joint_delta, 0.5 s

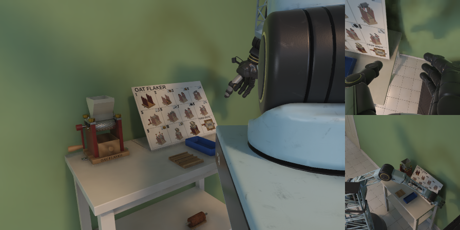R joints 101 48 -2 74 39 49 4, -3 -889 1006, 39 -34 -86, -65 -76 0, 104, tips 0 -65 176, 30 62 178, 0 62 178, -30 63 178. Torso joints 507. Base. Camera 216 295 1155, 9 -97 -22, -100 -9 -4

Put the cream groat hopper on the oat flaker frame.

R487481460530534516466501t500499500i500500500m500500500r500500500 B500500500
